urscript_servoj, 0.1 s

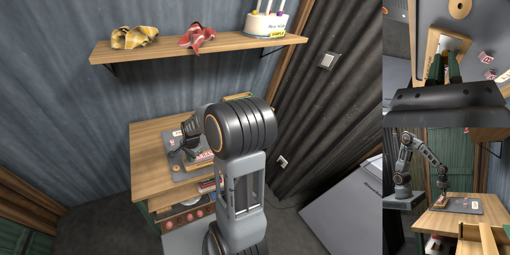R joints 2 14 124 0 42 -117, 427 -10 934, 1 0 -100, 90 43 1, 12. Torso joints 489. Base. Camera 18 138 1523, 69 -25 -67, -34 -94 0
servoj([0.0267, 0.2500, 2.1561, -0.0022, 0.7265, -2.0448])
rq_move(224)
set_torso([0.489])
set_base([0.000, 0.000, 0.0000])

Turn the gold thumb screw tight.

servoj([0.0293, 0.2510, 2.1547, 0.0049, 0.7275, -2.5364])
set_base([0.000, 0.000, -0.0003])
